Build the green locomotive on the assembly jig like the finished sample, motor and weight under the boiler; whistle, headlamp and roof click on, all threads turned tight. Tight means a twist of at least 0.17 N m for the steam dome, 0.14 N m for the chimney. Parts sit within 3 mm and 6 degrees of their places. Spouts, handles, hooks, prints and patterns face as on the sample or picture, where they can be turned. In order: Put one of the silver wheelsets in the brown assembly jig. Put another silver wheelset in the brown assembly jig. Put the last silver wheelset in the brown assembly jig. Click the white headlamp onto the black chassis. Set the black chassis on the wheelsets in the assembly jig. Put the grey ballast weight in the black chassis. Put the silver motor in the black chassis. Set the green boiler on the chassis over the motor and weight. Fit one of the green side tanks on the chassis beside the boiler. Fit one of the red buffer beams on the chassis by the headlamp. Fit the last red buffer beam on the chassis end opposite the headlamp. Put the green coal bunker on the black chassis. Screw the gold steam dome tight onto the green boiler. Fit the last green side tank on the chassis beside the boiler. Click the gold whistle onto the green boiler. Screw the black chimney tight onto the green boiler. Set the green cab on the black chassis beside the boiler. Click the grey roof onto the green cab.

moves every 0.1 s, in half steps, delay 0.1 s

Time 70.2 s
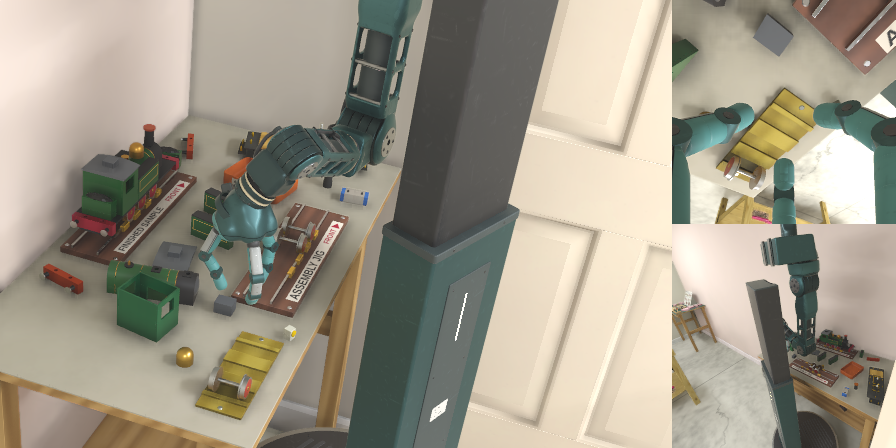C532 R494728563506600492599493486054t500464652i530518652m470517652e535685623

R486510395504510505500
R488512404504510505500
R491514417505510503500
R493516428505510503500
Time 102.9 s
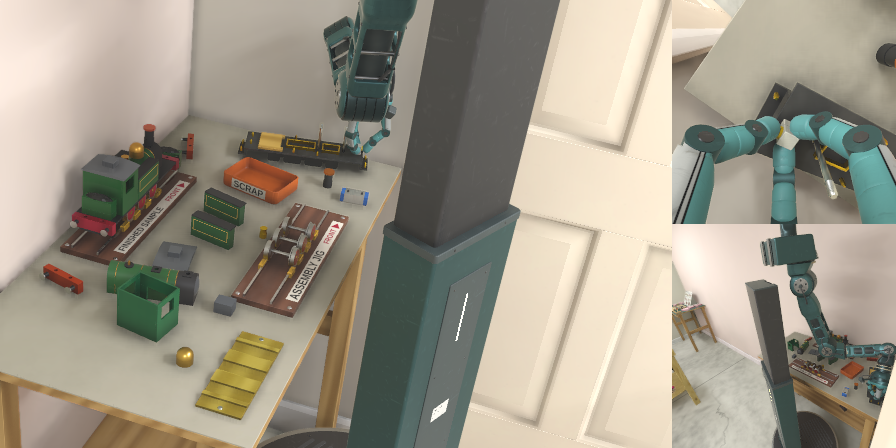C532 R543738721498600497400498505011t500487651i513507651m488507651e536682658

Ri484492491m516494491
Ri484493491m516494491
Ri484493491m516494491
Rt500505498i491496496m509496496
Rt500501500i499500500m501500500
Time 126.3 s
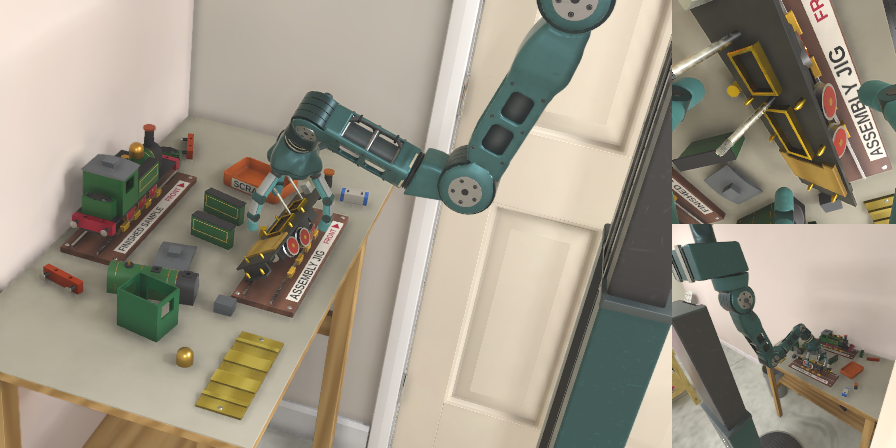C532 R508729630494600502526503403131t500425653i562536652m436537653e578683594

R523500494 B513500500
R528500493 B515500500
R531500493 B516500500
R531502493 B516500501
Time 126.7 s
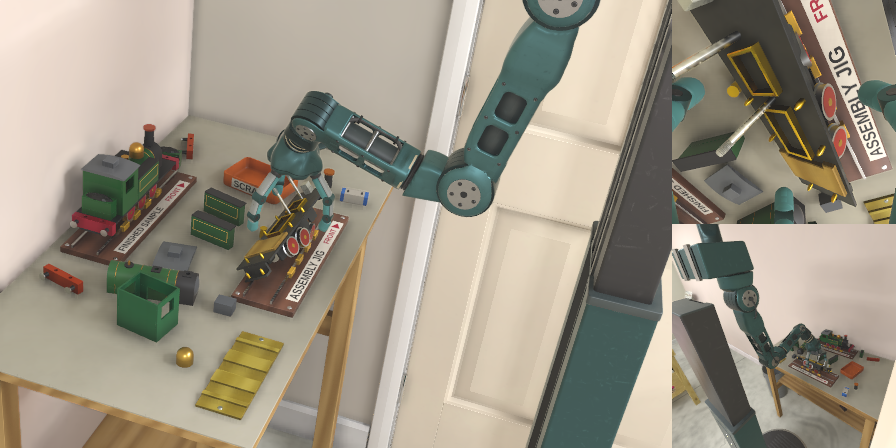C532 R508729630494600502526503403131t500425653i562536652m436537653e578685594

R531500493 B516500501
R531500493 B515500500
R529500494 B515500500
R528500493 B514500500
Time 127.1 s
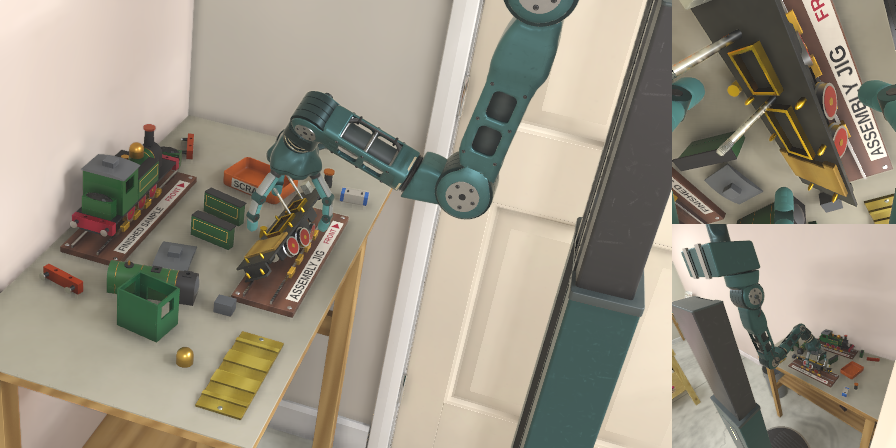C532 R508729630494600502526503403131t500425653i562536652m436537653e578686594

R523500494 B512500500
R519500495 B510500500
R517500496 B508500500
R513500497 B506500500
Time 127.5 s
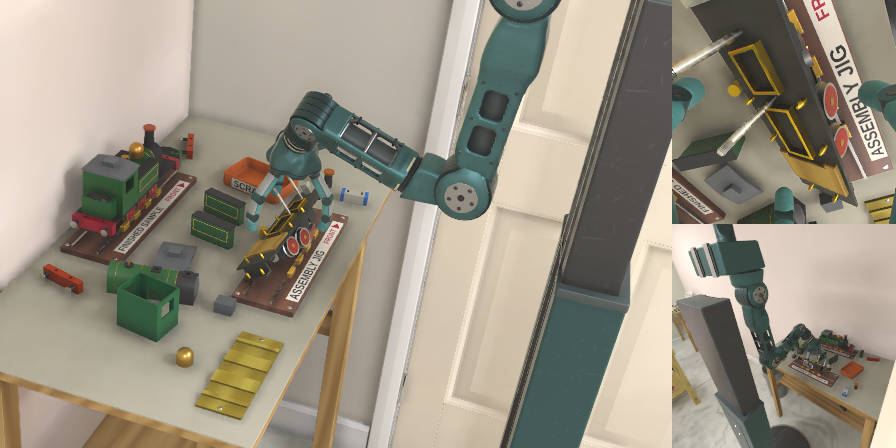C532 R508730630495600502526503404131t500425653i562536652m436537653e578686594

hold
hold
hold
R496500501499502493500
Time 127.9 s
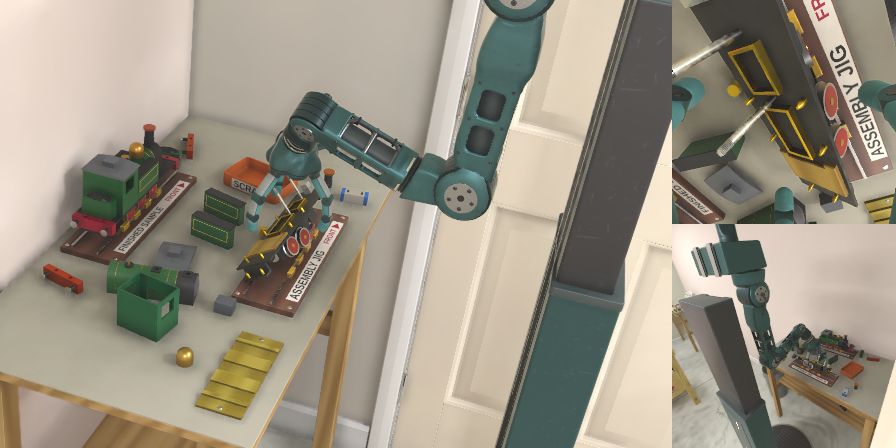C532 R508730630495600502526503404131t500425653i562536652m436537653e578686594

R487500503497504484500
R478502505496506473500
R474504506494506464500
R477506506494508461500
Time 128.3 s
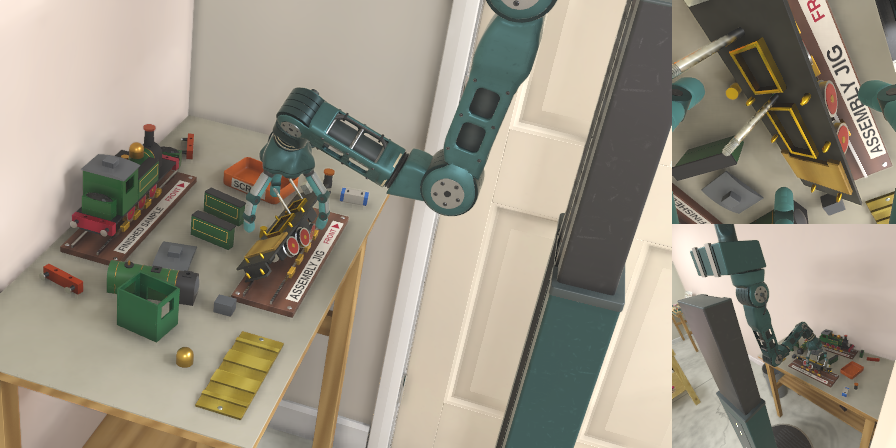C532 R505730630508600500523498403131t500425653i562536652m436537653e564684597

R483510504494508461500
R491516502494508461500
R496518501492508462500
R500522500492508465500
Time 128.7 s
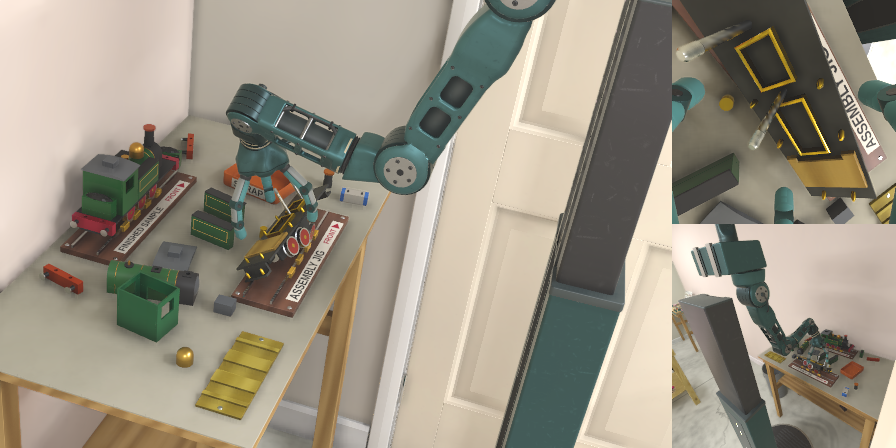C532 R503733631539592493514486402131t500425653i562536652m436537653e547678601

R504522499495508468500
R506520498496506473500
R506516498496504480500
R504512499499502486500
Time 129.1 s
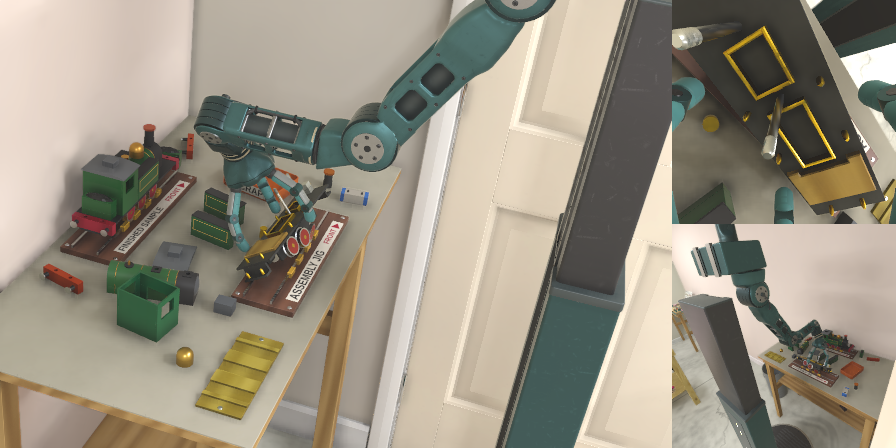C532 R504736630555583487507480402131t500425653i562536652m436537653e536672604

R504508499498502491500
R503504500
hold
hold
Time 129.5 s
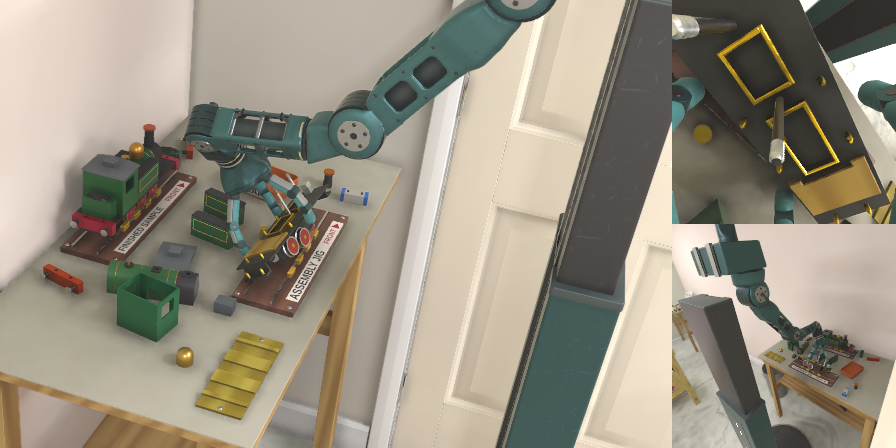C532 R505738630559579486505479402131t500425653i562536652m436537653e533670605

R500500500502500499500
hold
hold
hold
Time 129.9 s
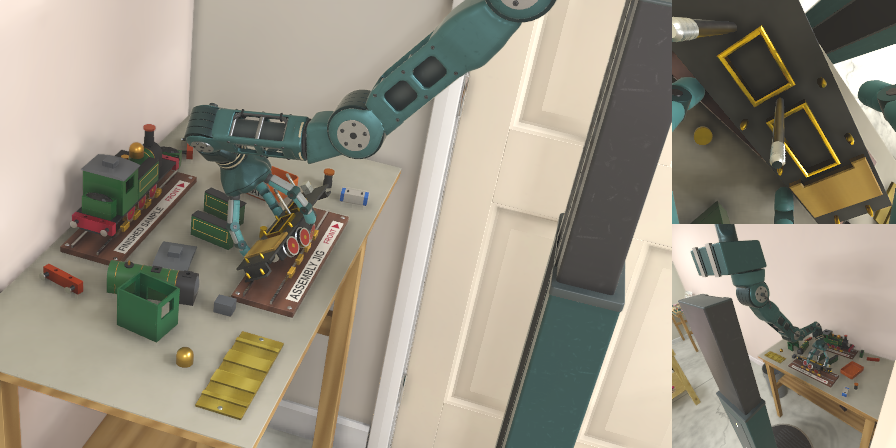C532 R505738630560579486504480402131t500425653i562536652m436537653e533670605

hold
Rt500511501i485491501m510494501
hold
Rt500511500i487492500m510494500
Rt500508499i491495499m506497499
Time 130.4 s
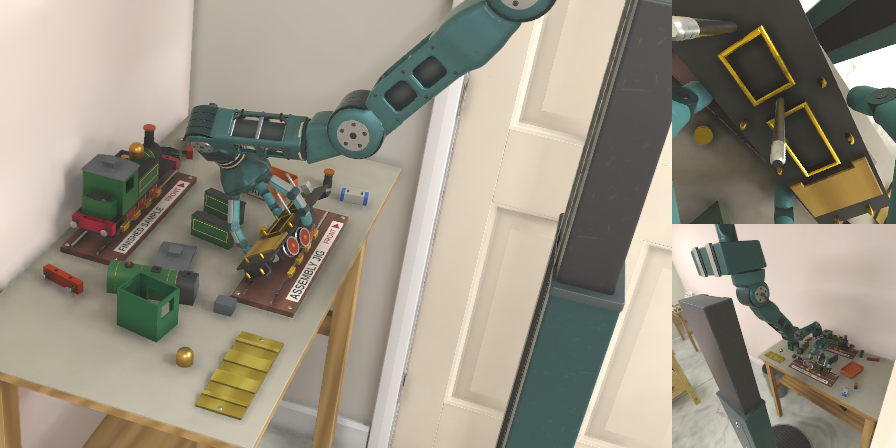C532 R505738630560579486504480402110t500434653i551529653m444532653e533670605

Rt500508498i487493498m507496498
Rt500509498i484491498m508495498
Rt500514498i481489498m510494499
Rt500519497i479488497m512493499
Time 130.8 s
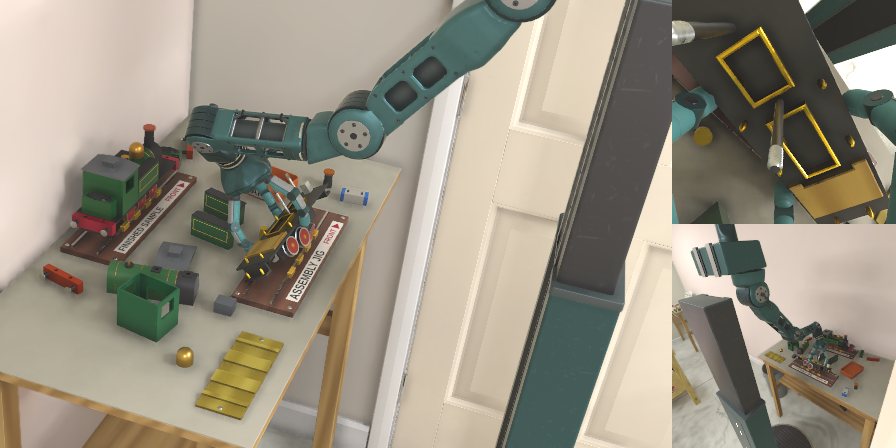C532 R505738630560579486505480402104t500437651i550529652m447531651e533670605

Rt500522498m513493500
Rt500522500i479488498m514492502
hold
hold
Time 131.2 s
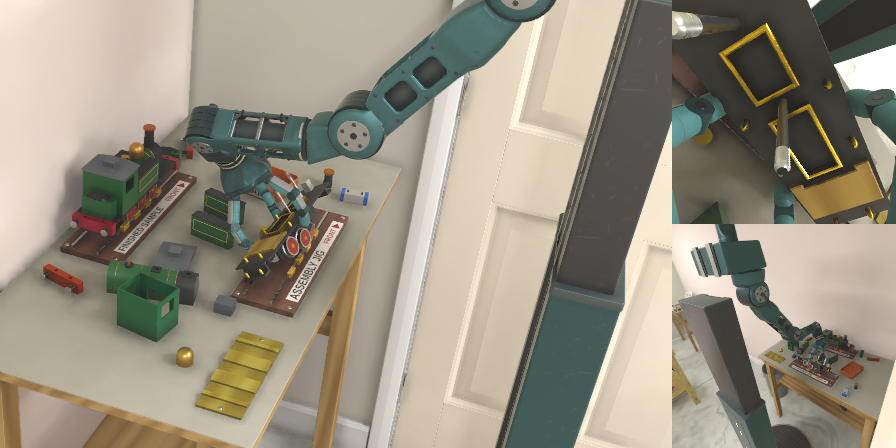C532 R505738630559579486505480402097t500447651i551530652m449529652e533670605

hold
hold
R502498499501498504500
R502494499500498510500
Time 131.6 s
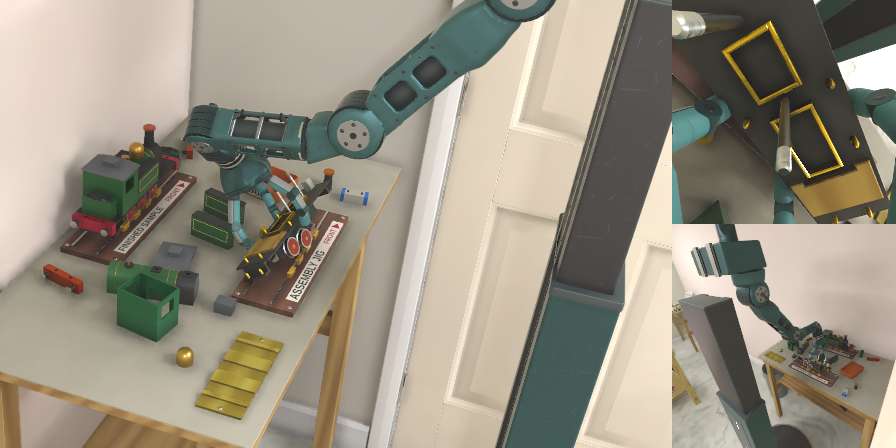C532 R505738630559579486505480402095t500449652i551530652m450529653e534671605

R503490497501496514500
R503486497501496520500
R506486495502494524500
R507484496504494527500
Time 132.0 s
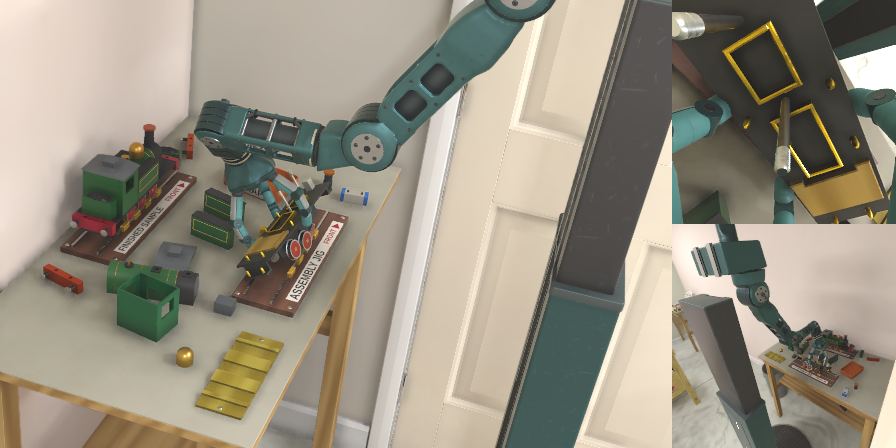C532 R505736630549586489510482402095t500449652i551530652m450529653e544677602

R507480496504494527500
R506480498503494529500
R506482498502494527500
R509484498503494526500
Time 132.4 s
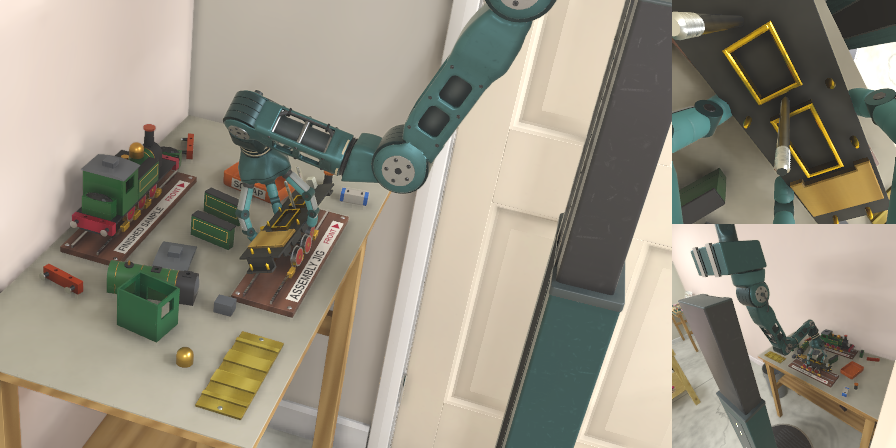C532 R506733629531595493518487402095t500449652i551530652m450529653e557682599

R509484498503494526500
R509484498503494526500
R509484498503494526500
R509486498503494523500
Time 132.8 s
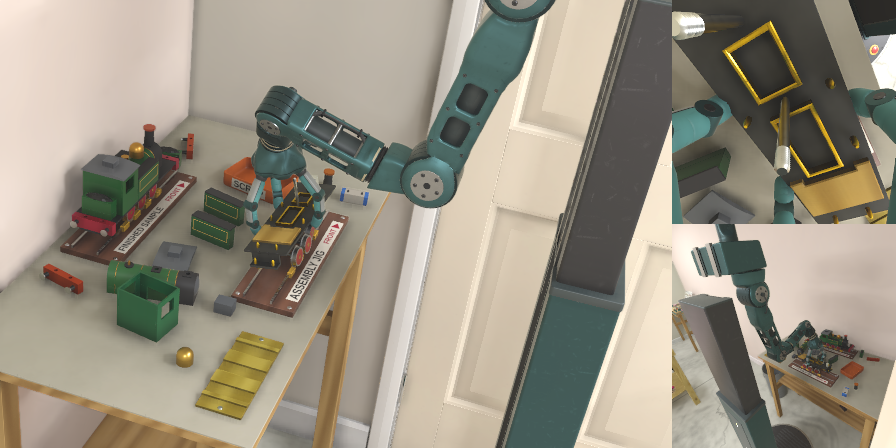C532 R507730629513599497524494403095t500449652i551530652m450529653e568685596

R507490499502496519500
R506490501501496514500
R504492502500498510500
R501494502501498507500
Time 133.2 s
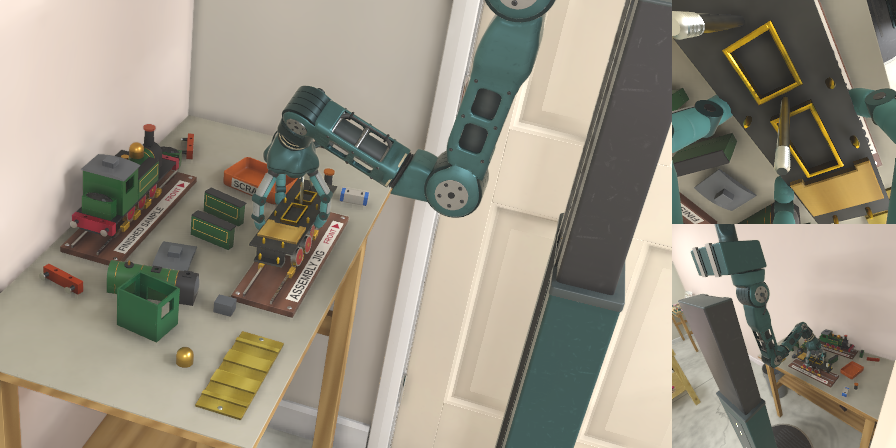C532 R508729629499600499527499404095t500449652i551530652m450529653e576686594

hold
hold
R496492501
R490488503
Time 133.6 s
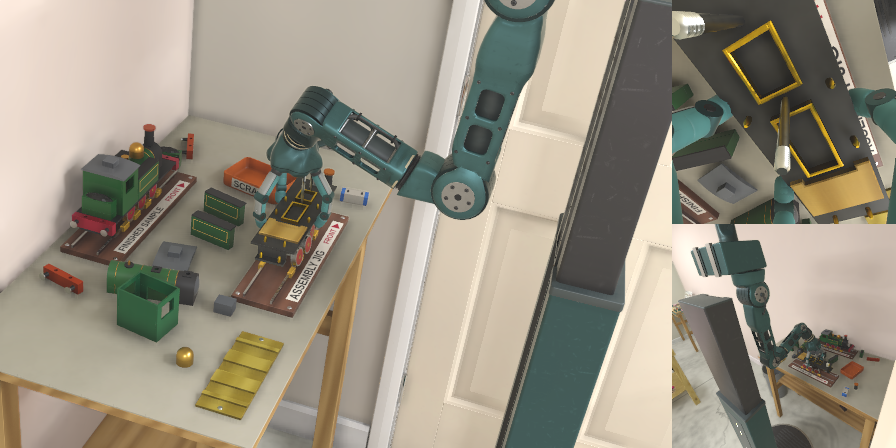C532 R508728629497600499528500404095t500450652i551530652m450529653e576686594

R477488506
R466490510
R458492512
R456494513
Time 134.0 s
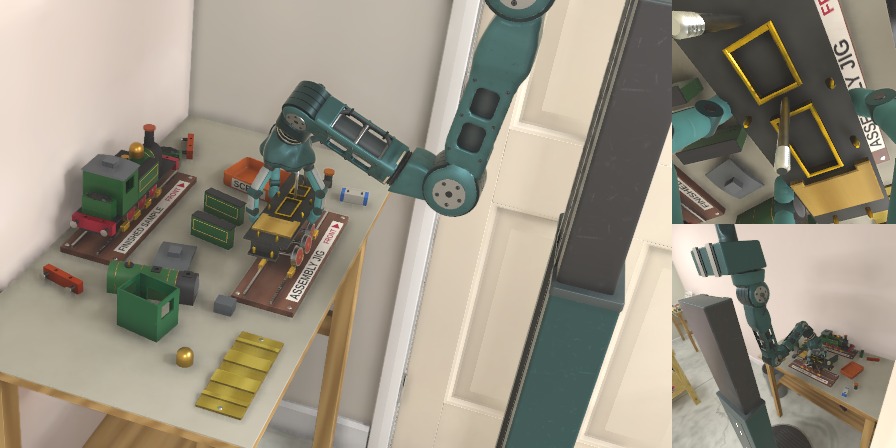C532 R503727631497600499528500404095t500450652i551530652m450529653e570685596

R464496509
R478496505
R491498502
hold
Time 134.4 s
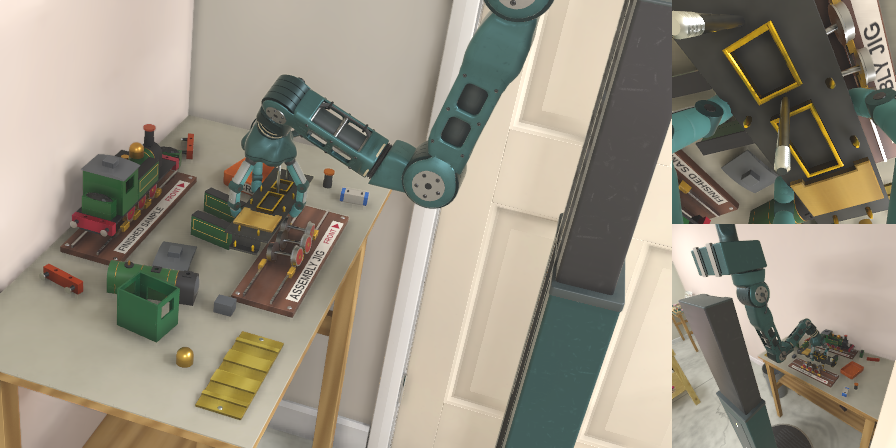C532 R496727632497600499528500404095t500450652i551530652m450529653e564684598

hold
R500496500
hold
R498490507500502497500
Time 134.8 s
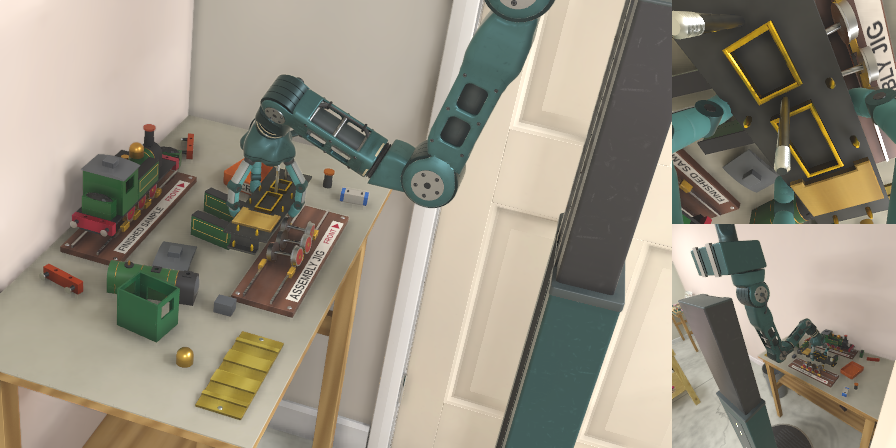C532 R496727633497600499528500404095t500450652i551530652m450529653e564684598

R496484517502502496500
R492480528500504497500
R491482533500508500500
R491486530498508501500
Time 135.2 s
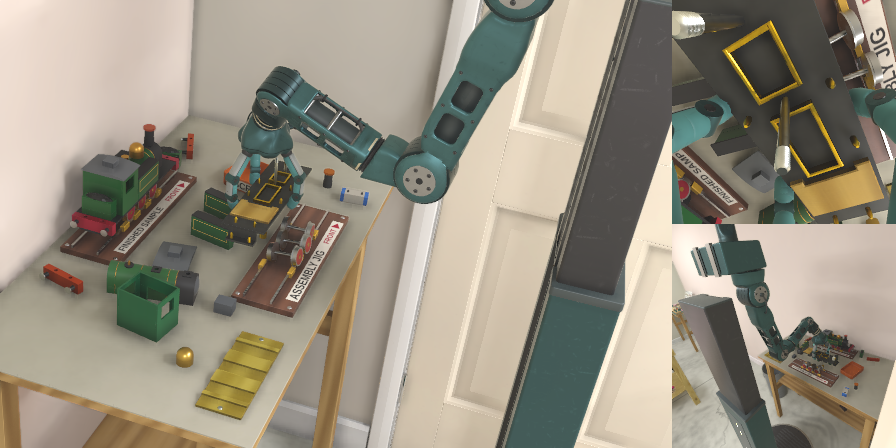C532 R495724637499600499525500403095t500450652i551530652m450529653e560683600

R493490524500506503500
R497494513500504503500
hold
hold
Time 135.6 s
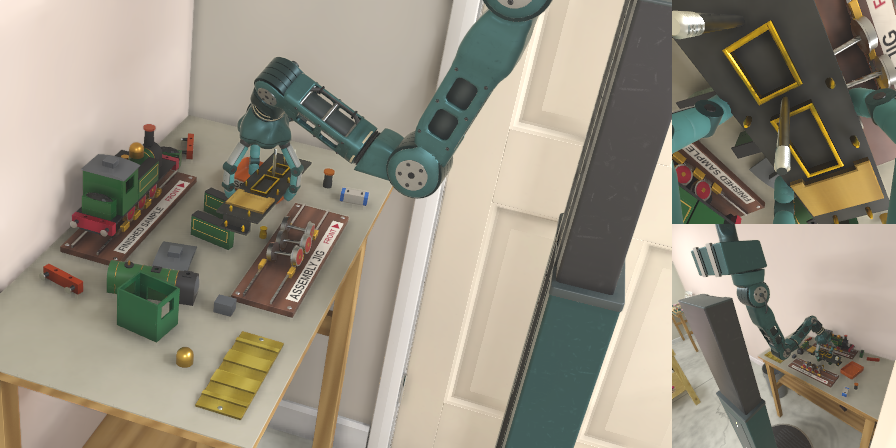C532 R494723641497600499521500402095t500450652i551530652m450529653e559683601

hold
hold
hold
B504500492
B510500479
